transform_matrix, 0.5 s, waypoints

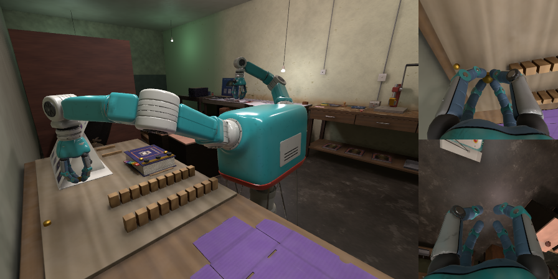R 388 -292 274, 0 -1 -100, 89 -46 0, 28, tips 0 -21 123, 21 0 123, 0 21 124, -21 0 123. L 224 697 121, 0 0 -100, 51 -86 0, 13, tips 0 12 123, 13 0 123, 0 -14 123, -13 0 123. Base. Camera -448 792 410, 69 -66 -30, -70 -72 -1
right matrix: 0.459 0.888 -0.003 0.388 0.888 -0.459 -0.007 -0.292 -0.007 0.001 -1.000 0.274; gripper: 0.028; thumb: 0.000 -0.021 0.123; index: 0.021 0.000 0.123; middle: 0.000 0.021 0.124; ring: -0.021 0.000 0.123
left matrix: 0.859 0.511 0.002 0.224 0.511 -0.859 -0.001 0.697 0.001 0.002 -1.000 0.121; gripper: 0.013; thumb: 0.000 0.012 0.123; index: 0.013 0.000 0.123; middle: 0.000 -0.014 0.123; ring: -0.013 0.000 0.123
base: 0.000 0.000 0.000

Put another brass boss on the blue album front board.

right matrix: 0.459 0.888 -0.003 0.388 0.888 -0.459 -0.006 -0.292 -0.007 0.000 -1.000 0.274; thumb: 0.000 -0.020 0.123; middle: 0.000 0.020 0.124
left matrix: 0.998 -0.063 -0.004 0.261 -0.063 -0.998 -0.011 0.554 -0.004 0.011 -1.000 0.122; gripper: 0.001; thumb: 0.000 0.005 0.119; index: 0.001 0.000 0.117; middle: 0.000 -0.002 0.116; ring: -0.001 0.000 0.116
